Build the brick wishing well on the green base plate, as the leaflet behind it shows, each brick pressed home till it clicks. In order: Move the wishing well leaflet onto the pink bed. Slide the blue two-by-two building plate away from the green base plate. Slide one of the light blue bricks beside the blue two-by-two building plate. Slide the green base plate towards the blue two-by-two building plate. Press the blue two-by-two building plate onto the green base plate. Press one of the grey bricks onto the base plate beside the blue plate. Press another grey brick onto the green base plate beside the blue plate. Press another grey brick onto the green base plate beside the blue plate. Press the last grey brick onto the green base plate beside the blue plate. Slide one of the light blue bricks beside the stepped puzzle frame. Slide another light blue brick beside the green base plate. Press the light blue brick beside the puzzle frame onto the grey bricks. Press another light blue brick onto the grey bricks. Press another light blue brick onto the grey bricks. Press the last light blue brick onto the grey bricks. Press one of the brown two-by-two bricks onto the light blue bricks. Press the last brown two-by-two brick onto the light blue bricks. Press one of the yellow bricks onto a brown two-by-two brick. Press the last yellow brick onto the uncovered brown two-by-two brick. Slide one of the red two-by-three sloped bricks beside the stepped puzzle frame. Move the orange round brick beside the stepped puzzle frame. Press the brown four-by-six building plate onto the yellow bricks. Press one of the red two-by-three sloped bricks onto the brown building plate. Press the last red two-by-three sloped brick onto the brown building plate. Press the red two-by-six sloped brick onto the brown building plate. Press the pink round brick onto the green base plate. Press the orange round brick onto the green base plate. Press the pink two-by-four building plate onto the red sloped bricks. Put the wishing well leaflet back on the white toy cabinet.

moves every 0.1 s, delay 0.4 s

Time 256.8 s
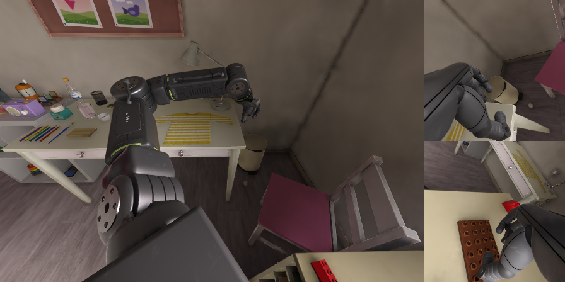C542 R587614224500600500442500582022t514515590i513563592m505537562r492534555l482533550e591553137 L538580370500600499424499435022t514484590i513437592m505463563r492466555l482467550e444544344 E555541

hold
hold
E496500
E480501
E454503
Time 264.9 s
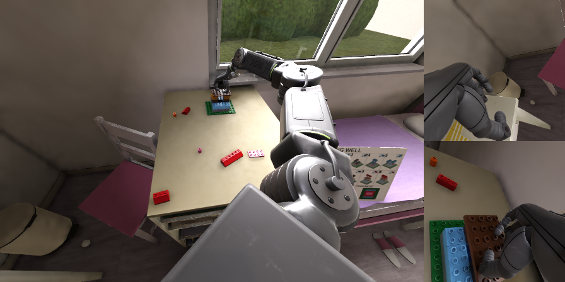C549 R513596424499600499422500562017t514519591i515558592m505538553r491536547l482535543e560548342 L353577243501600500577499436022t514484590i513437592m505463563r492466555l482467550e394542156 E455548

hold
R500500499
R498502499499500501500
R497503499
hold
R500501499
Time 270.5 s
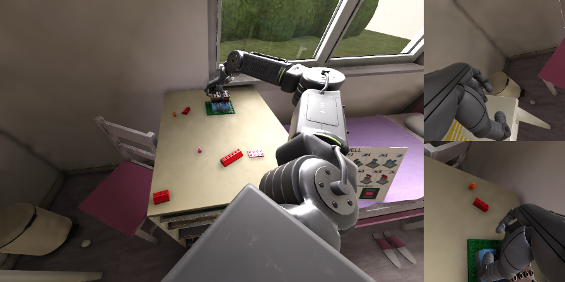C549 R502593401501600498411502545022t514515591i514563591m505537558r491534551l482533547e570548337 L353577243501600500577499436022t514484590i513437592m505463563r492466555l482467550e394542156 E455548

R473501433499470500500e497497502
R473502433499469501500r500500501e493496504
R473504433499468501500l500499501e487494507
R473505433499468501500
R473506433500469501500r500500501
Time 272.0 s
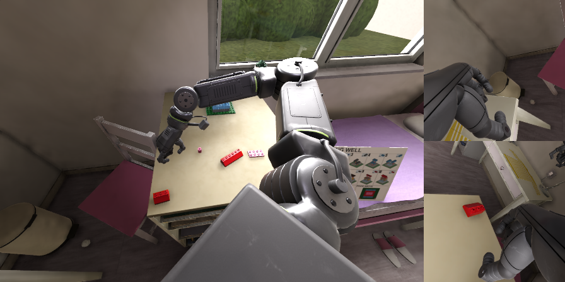C549 R467600318501600500431501427022t513516591i514563591m505536562r491534556l482533550e555544343 L353577243501600500577499436022t514484590i513437592m505463563r492466555l482467550e394542156 E455548

R493515479500494501500
R497507490
R500502497
hold
hold
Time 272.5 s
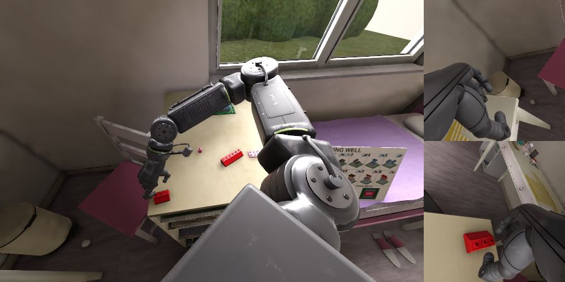C549 R458611297501600500450500413022t513516591i514563591m505536562r491534556l482533550e534545346 L353577243501600500577499436022t514484590i513437592m505463563r492466555l482467550e394542156 E455548

R501500501t501503500i500498501
Ri500498500
R502500501t501505499i501495499m500500498r500500498l501500499
Rt500500499i500499500m500501500r500499500l501500500
Rt500502499i501497499m500500499r500500499l501500499
R501500500t500499500i500500501m500500501r500500501l500500501
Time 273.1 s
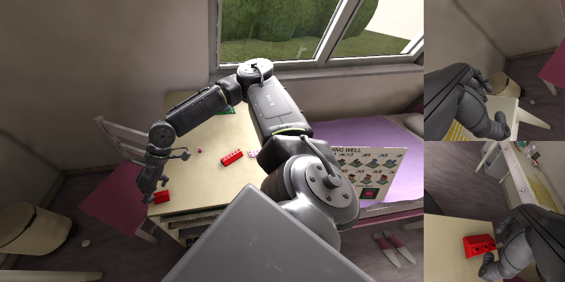C549 R458612296500600500452500413020t514517591i514562592m505536562r491534556l482533550e531546346 L353577243501600500577499436022t514484590i513437592m505463563r492466555l482467550e394542156 E455548

Rt500501500i500498500l500501500
Rt500501501i500498501
R501504499500499501500t500504500i500495500
R501509499t501504500i501495500
R501510499t501504500i501495500l500499500
R502509500i500495500
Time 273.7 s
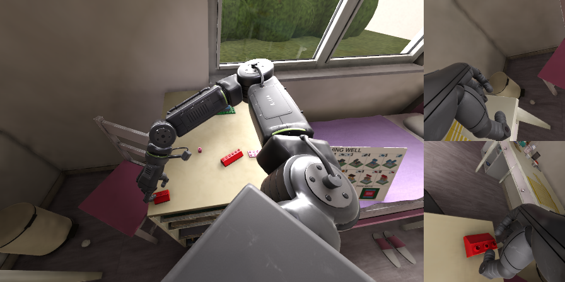C549 R458612296500600500451500413015t514520590i514558591m505536562r491534555l482533550e531546346 L353577243501600500577499436022t514484590i513437592m505463563r492466555l482467550e394542156 E455548

R502506500t500502500i500495500
Rt500502500i501495500
R501501499t500503500i501495500
Rt500503500i501495500
Rt499503500i500495500
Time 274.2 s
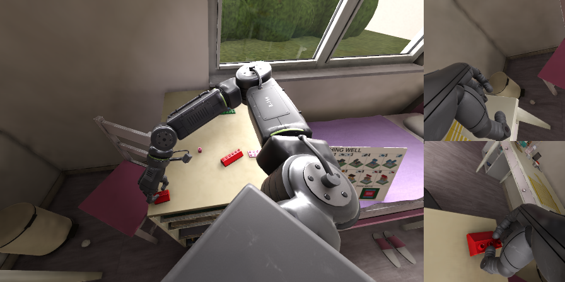C549 R458615296500600500452499412007t515525590i515551592m505536562r491534556l482533550e531548347 L353577243501600500577499436022t514484590i513437592m505463563r492466555l482467550e394542156 E455548

R501500500t500499500i500498500
Rt500502498i500498498m500500499r500500499
R501499501t501504498i501496497m500500497r500500497l501501498
R503491504500502500500
R506481510500505500500t501506498i501495498m500500497l501500498
R512471523500512500500t500504499i500497499m500500497r500500498l500500498
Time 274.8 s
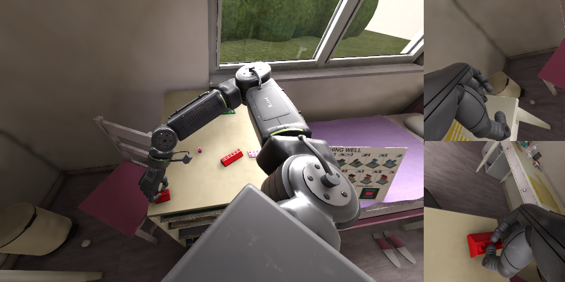C549 R458616296499600500452500412001t515527591i516545592m505536562r491534556l482532550e531548347 L353577243501600500577500436022t514484590i513437592m505463563r492466555l482467550e394542156 E455548

R517465535500520500500r500500498e547485496
R522464545500528500500e558487492
R524466550500532500500i501496497m500500499r500501499l500501499e560491488
R525472551500535500500t500504498r500501499l500501499
R524476551500536499500t500505498i501495497m500501498r500501498l500501498
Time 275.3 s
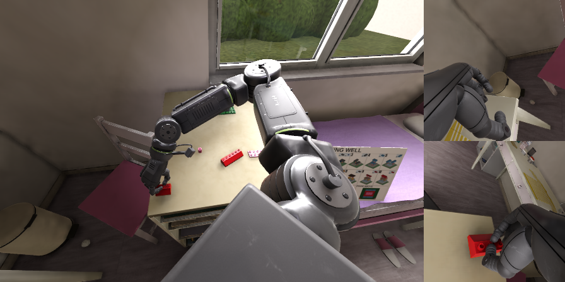C549 R460609301499600500445500417001t515527591i516545592m506537558r491534552l482533547e536546346 L353577243501600500577499436022t514484590i513437592m505463563r492466555l482467550e395542156 E455548

R523481549500537499500t501506497
R522484548501537499500i501494497m500500498r500501498l500501498
R522487546501537500500m500500498r500501498
R521488545501537500500
R521489544500537500500
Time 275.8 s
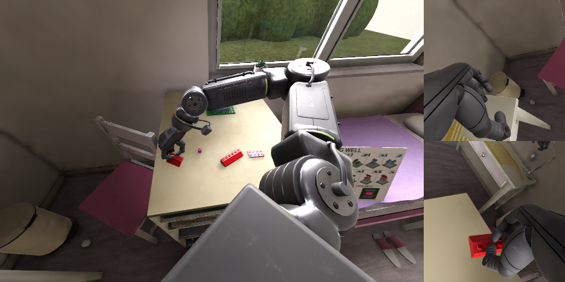C549 R470596322499600500412499453001t515528591i516544592m506537556r492535550l482534545e561544341 L353577243501600500577499436022t514484590i513437592m505463563r492466555l482467550e394542156 E455548

R520490543500537500500
R520492543501537499500
R520493543501537499500
R520493543501537499500
R520494542501537500500
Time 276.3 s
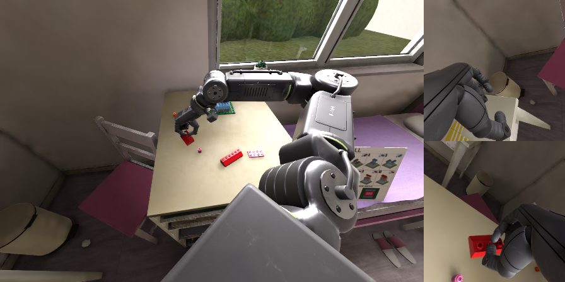C549 R479591342499600500400499506001t515528591i516544592m506537554r492536548l481535543e575548334 L353577243501600500577499436022t514484590i513437592m505463563r492466555l482467550e394542156 E455548

R520495542501538500500
R519496542501538500500
R519496543501537499500
R520497543501537499500
R520497544501537499500e488490507
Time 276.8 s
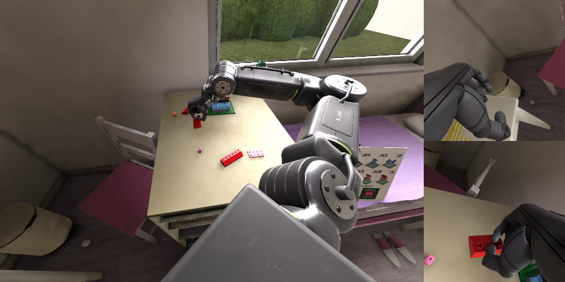C549 R487588360500600500418500557001t515528591i516544592m506537553r492536548l481535543e580550331 L353577243501600500577499436022t514484590i513437592m505463563r492466555l482467550e394542156 E455548

R520497544501537500500e486487508
R521498545501537499500e483487510
R522499547501537499500
R523499549501537499500
R523500551501537499500
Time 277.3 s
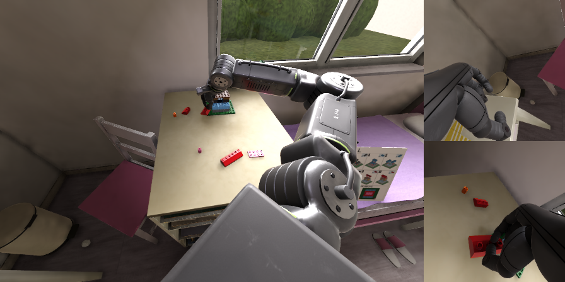C549 R496587378500600499460501592001t515528591i516544592m506537553r492536548l481535543e578549332 L353577243501600500577500436022t514484590i513437592m505463563r492466555l482467550e394542156 E455548

R524502554501537499500e467484514
R525504556501537499500e461484515
R527505558501535499500e456487515
R526506556501531499500e452494515
R522507548502524499500e455500513
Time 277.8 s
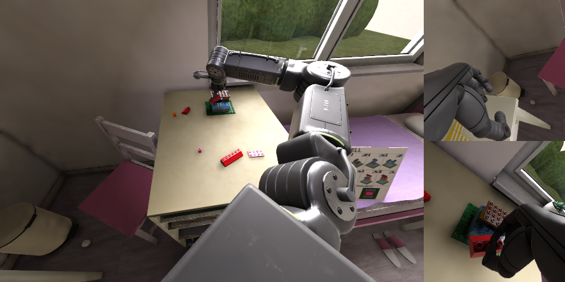C549 R506587399500600499514501599001t515528591i516544592m506537553r492536548l481535543e570544337 L353577243501600500577500436022t514484590i513437592m505463563r492466555l482467550e394542156 E455548

R517507536502517499500e461504511
R510504521502510499500
hold
R501500503t500505498m500500499r500501499
Rt500503499i501496497m499500500r499500500
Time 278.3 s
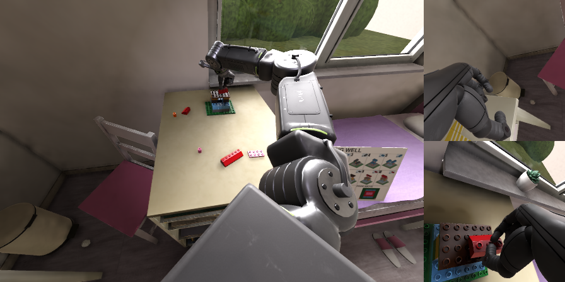C549 R516590422500600499557501582001t515528591i516544592m506537553r492536548l481535543e553540343 L353577243501600500577500436022t514484590i513437592m505463563r492466555l482467550e394542156 E455548

R500500500m500500502r500499501l501499501
Rt500503499i501497498r500499502l501499502
Rm500500503r500499502
Rr500500502
R501500500502500502500
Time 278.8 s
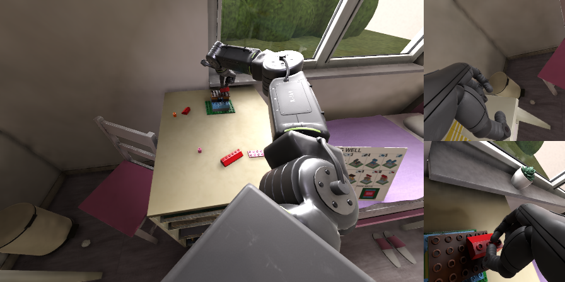C549 R518590427500600500562500579001t514528591i516544592m505537553r491536547l481535543e547541345 L353577243501600500577500436022t514484590i513437592m505463563r492466555l482467550e394542156 E455548

R502501501505500505500
R503501501508500508500
R503502502510499509500
R503502502511499510500
R503502502511499510500
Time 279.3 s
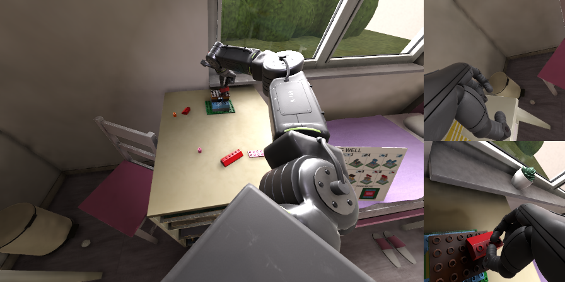C549 R518591427500600500562500579001t514527591i516544592m505537556r492535550l482534545e547541344 L353577243501600500577499436022t514484590i513437592m505463563r492466555l482467550e394542156 E455548

R502502501509500508500
R502501501
R501501500502500502500
R501502499
R501502499
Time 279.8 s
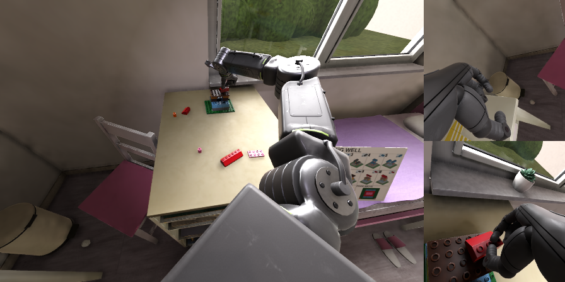C549 R519592428486598516561496579001t514527591i516544592m505537556r492535550l482534545e556543343 L353577243501600500577499436022t514484590i513437592m505463563r492466555l482467550e394542156 E455548

R502502499
Rt501504499
R500502501i500496498
R499502500t501505498m500500499r500500499
R499502498m500500498r500500498l500500499
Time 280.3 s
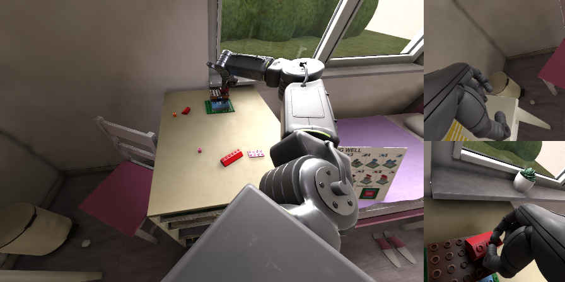C549 R519592429483597519561495579001t514528591i516544592m505537556r492535550l482534545e559544342 L353577243501600500577500436022t514484590i513437592m505463563r492466555l482467550e394542156 E455548

R500503498499500501500t502506497i501495497
R501505500498499502500m500500498r500501498l500501498
R502508501496499503500
R502511502494498504500m500500498
R502515503494498504500
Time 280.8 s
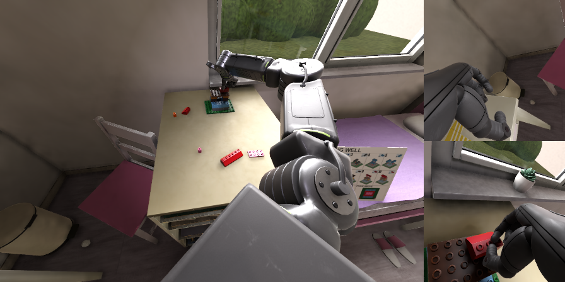C549 R518593429483597519561495579001t514528591i516544592m505537555r492535549l482534545e558544342 L353577243501600500577500436022t514484590i513437592m505463563r492466555l482467550e394542156 E455548

R503519503495499503500
R503520503
R503520503
R502517502
R502511501500501498500
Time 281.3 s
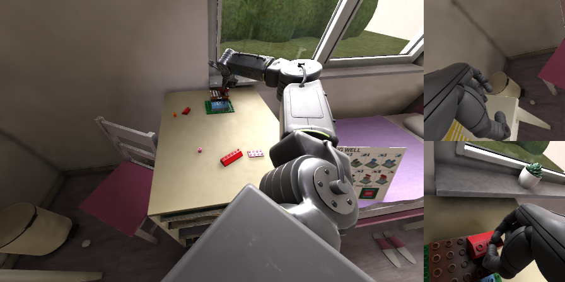C548 R519593430478597514560502580001t514527590i516544590m505537553r492536548l482535543e558545343 L353577243501600501577500436022t514484590i513437592m505463563r492466555l482467550e394542157 E455548

R501507500502502497500
R501504499504502495500e502497499
R501503499504502496500e501496499
R501503499
hold
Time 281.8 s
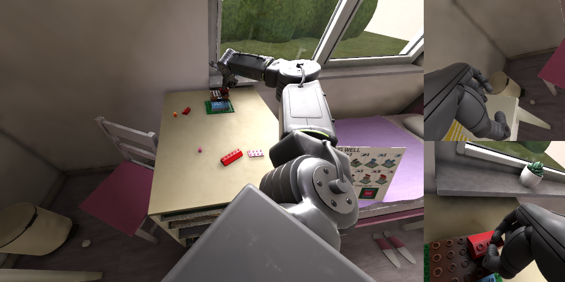C548 R519593430478597513559503580002t514527589i516544589m505537553r492536548l482535543e558545344 L353577244501600500577500436022t514484590i513437592m505463563r492466555l482467550e394542158 E455548

hold
hold
R501502499
R501500499
R501499499
hold
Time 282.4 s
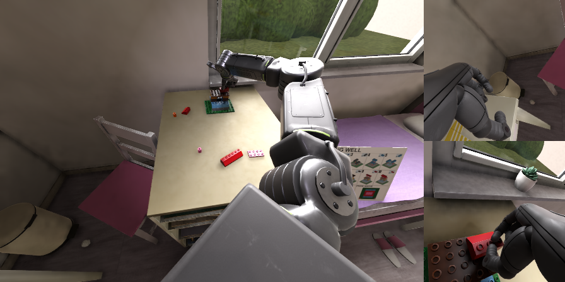C549 R519593429482597518561497579001t514527590i516544591m505537552r492536548l482535543e558544342 L353577243501600500577499436022t514484590i513437592m505463563r492466555l482467550e394542156 E455548

hold
R500499502500502500500t501505499r500500499
R499499503500504501500t500503499i500497498m500500502r500500501l500499501
R499500503m500500503r500499502
R500501501i501497498m500500503l501499502
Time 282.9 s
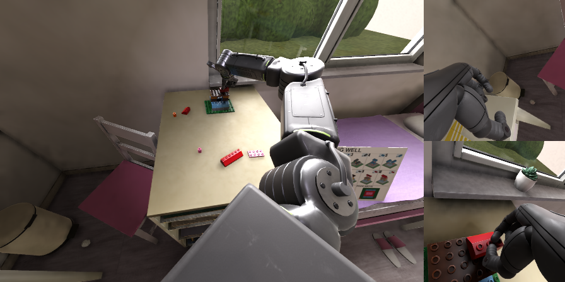C549 R519593429482597517561497579001t514527590i516544591m505537552r492536548l482535543e559543342 L353577243501600500577499436022t514484590i513437592m505463563r492466555l482467550e394542156 E455548

R501501500m500500503r500499502
R502501500
R501501500
R499501500
R499501499i500496498
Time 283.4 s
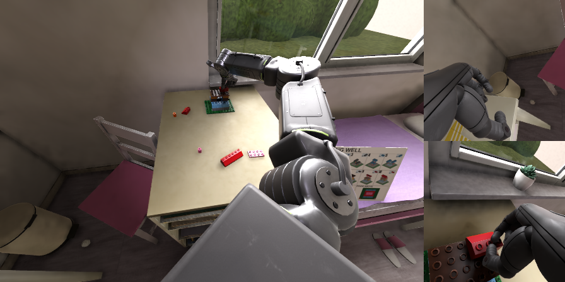C549 R518593430482597518564498577001t514527590i516544591m505537555r492535549l482534544e557543342 L353577243501600500577499436022t514484590i513437592m505463563r492466555l482467550e394542156 E455548

R499502498t500504499m500500499
R500503499499500501500i501495498r500501499
R501505500497499502500t501505498m500500498r500501498l500500499
R502508502495499504500t501506498i501494497m500500498
R502511503494498504500m500500498r500501498l500501498
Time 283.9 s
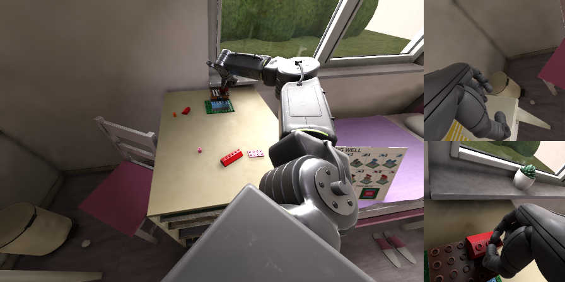C549 R518593430482597518564497577001t514527590i516544591m505537557r492535550l482534545e556543343 L353577243501600500577500436022t514484590i513437592m505463563r492466555l482467550e394542156 E455548

R502514503495498504500m500501498
R503516503
R503516503498500501500
R502515502i500496500r499500499
R502510501500501499500
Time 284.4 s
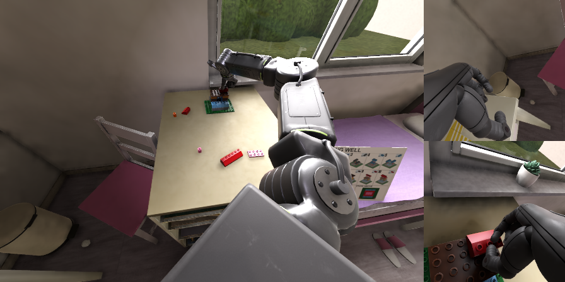C549 R518594431478597514563503578002t514526591i516543590m505537554r492536548l482534544e556544344 L353577243501600500577500436022t514484590i513437592m505463563r492466555l482467550e394542157 E455548

R501505500501501497500
R501502499503502496500
R501500499505502495500
hold
R501501499
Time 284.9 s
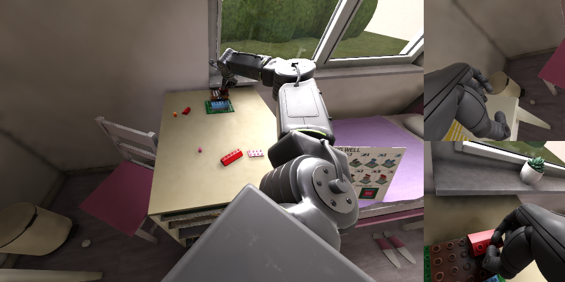C548 R518594432476596512562506578002t514526590i516543589m505538553r491536547l482535543e555545345 L353577243501600501577500436022t514484590i513437592m505463563r492466555l482467550e394542158 E455548

Rt502508497i501495498
hold
Ri501495497
Rt501506498i501496498
R501500499t500502499i500499499
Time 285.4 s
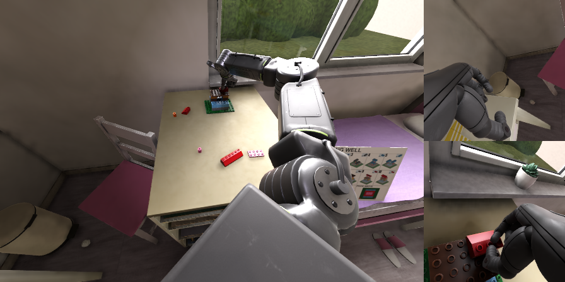C549 R518593430481597517563499577002t513526591i516543591m505538553r491536547l482535543e556544343 L353577243501600500577499436022t514484590i513437592m505463563r492466555l482467550e394542156 E455548

R501499499t500499500i500501500
R501497499t500498500
R501494499499500499500t500497500i500502500
R498494498494500496500t500497500i499504500
R496495497487500493500t500494500i498511501m500499504r500500503l500499503
R494497496483500490500t500497500m500500505r500499504
R493498496482499490500t501500500m500500505r500498506l501498505
R494500496487499492500t501502500i500503500m500500505r500499503l501499503
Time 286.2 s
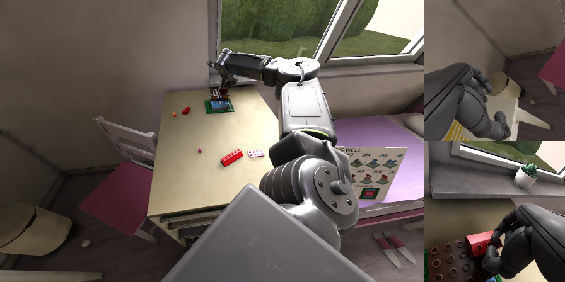C549 R518593430482597516563499577004t514525591i516544591m505538553r491536547l482535543e556544342 L353577243501600500577499436022t514484590i513437592m505463563r492466555l482467550e394542156 E455548

R497504497m500499504l500500502
R500509498m500499503r500500502l500500501
R502513500t500501500l500500501
R502516501m500500501l500500501e494504501
R501519501i499501502r500500501l501500501
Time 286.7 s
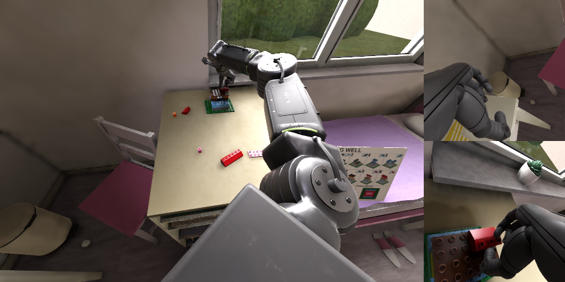C549 R517592428493600495563508577012t514522591i514555592m505538559r491534553l482533548e543543345 L353577243501600500577499436022t514484590i513437592m505463563r492466555l482467550e394542156 E455548

R500518501i499503504
Ri499504506
R501511500t500502499i498504506
R501506500t500505498i499501505m500500498r500500499l500500499
R501502499t501506497i500500504m500500497r500500498l500500498
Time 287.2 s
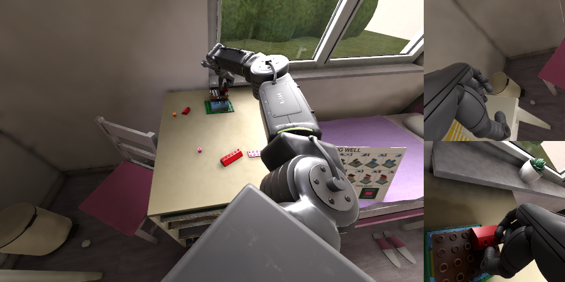C548 R517595430495600495563507577010t515523591i515553587m505537562r491534555l482533549e539544347 L353577243501600501577500436022t514484590i513437592m505463563r492466555l482467550e394542157 E455548

R500498499i499500504
R500496498t502505498m500500497r500500498l501500498
R500494498t501503499i499501503r500500498l501500498
R501492498t501500500m500500497r500500498
R501490498t500495502i499503502m500500504r500500502l500500502
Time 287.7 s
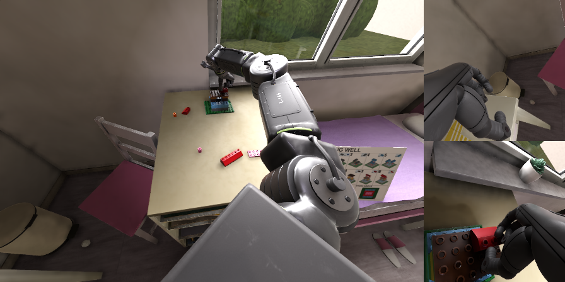C549 R516595429496600494563507577008t513524591i516552587m505537560r491534554l482533549e540544347 L353577243501600500577499436022t514484590i513437592m505463563r492466555l482467550e394542157 E455548

R501492498r500500502
R501495499t500497501m500500505l500499502
Rr500500502l500500502
hold
hold
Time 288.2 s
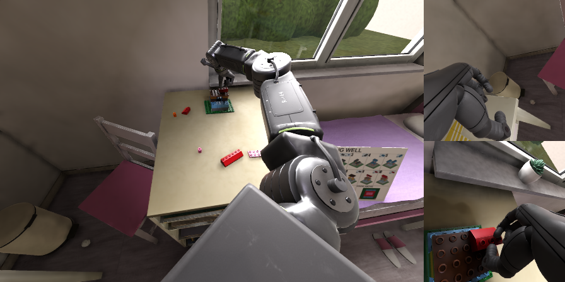C549 R516592428495600493563508577007t515526590i515554591m505537558r491534552l483533547e541542345 L353577243501600500577499436022t514484590i513437592m505463563r492466555l482467550e394542156 E455548

hold
hold
R500499498
hold
hold
R501499498
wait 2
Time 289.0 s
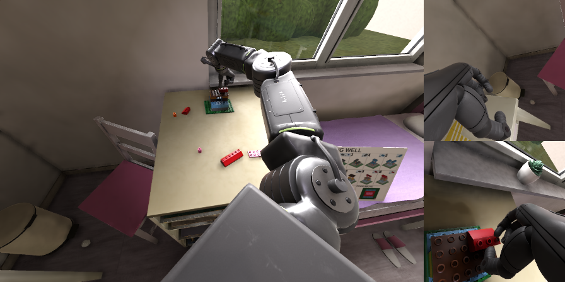C549 R516591428495600493563508577011t515523591i514556592m505537563r492534555l482533550e540542345 L353577243501600500577499436022t514484590i513437592m505463563r492466555l482467550e394542156 E455548

hold
R491496496500497500500t500496500i500503500
R479492493500493500500
R462491488501484500500
R451493484502475499500
R445499482502468499500
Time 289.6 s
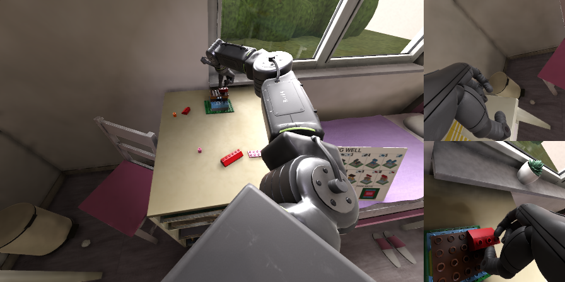C549 R516591428495600493563508577011t515523591i514556592m505537563r492534555l482533550e541542345 L353577243501600500577499436022t514484590i513437592m505463563r492466555l482467550e394542156 E455548

R446504482502465499500e497497500
R449509483502464500500
R451513484502463501500
R454519485503463501500
R456525486503463501500
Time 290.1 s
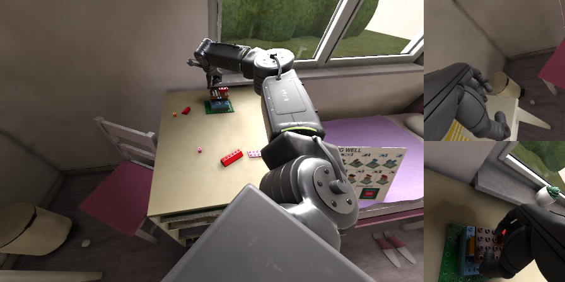C549 R498589423499600494537506593016t515519591i514559592m505537563r492534555l482533550e541540345 L353577243501600500577499436022t514484590i513437592m505463563r492466555l482467550e394542156 E455548

R459534487503464501500
R463541488502467501500
R471541490502473502500e487519503
R481535493501481502500
R491522496
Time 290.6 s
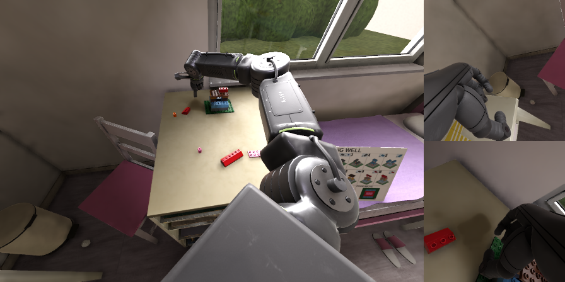C549 R477597417501600498483502599016t515519591i514559592m505537563r492534555l482533550e539542346 L353577243501600500577499436022t514484590i513437592m505463563r492466555l482467550e394542156 E455548

R498511498500496501500
hold
hold
hold
R499504499500502500500t500503500i500497500
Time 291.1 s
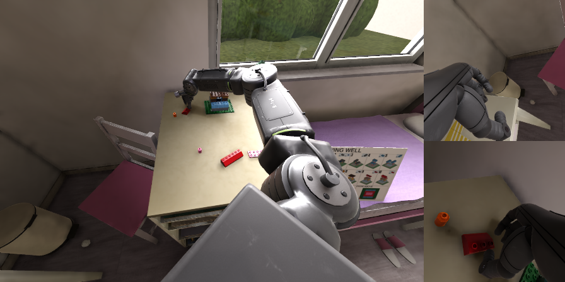C549 R467611414500600500453500588016t515519591i514559592m505537563r492534555l482533550e535549346 L353577243501600500577499436022t514484590i513437592m505463563r492466555l482467550e394542155 E455548

R498509499501504500500t500505500i500494500
R498511499501504500500
R499509499500503500500t500503500i501494500
R500505499t500502500i501494500
R501503499t500502500i501494500
Rt500502500i501494500
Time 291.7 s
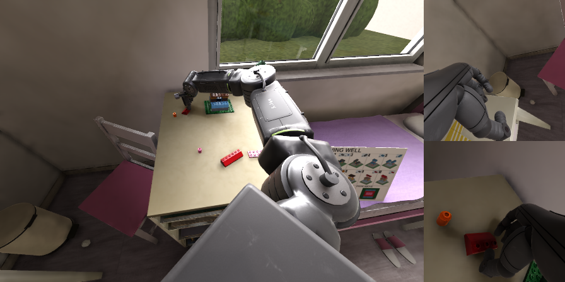C549 R467613414500600500454500589012t515522591i514556592m505537563r492534555l482533550e534550347 L353577243501600500577499436022t514484590i513437592m505463563r492466555l482467550e394542156 E455548

Rt500503499i501494499
Rt500503500i500495499
Rt500504500i500497499
Rt500502499m500500499
R501498500t501504497i501495496m500500497r500500498l500500498
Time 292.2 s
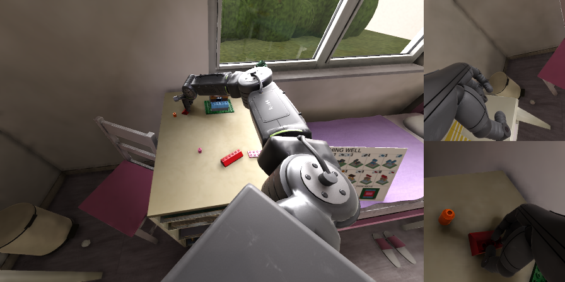C549 R466616414500600500457500590003t515526591i516547592m505537563r492534555l482533550e533551347 L353577243501600500577499436022t514484590i513437592m505463563r492466555l482467550e394542156 E455548

R502490500500502500500t501505497i502494496l501500498
R504478501500505500500t501507497i502493496m500500497r500500498
R510463502500513500500i501493497m500500497r500500498l501500498
R516452505500522500500r500500498
R523449507500529500500i499494496m500500497r500500498l500500498e503475497
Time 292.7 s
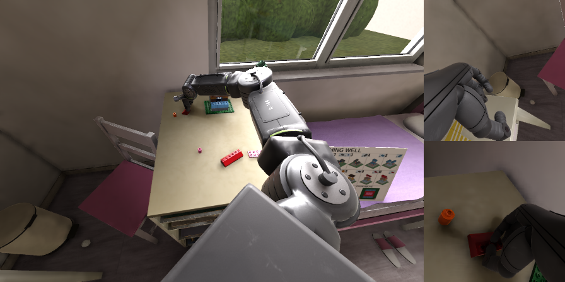C549 R466616414500600500457500590001t515527591i516544592m506537561r492534554l482533549e533551347 L353577243501600500577499436022t514484590i513437592m505463563r492466555l482467550e394542156 E455548

R528452510500533500500e498475497
R532458511500535499500m500500497r500500498l500500498
R536464513500536499500
R540471514500536499500
R544477516500536499500m500501498r500501498l500501498
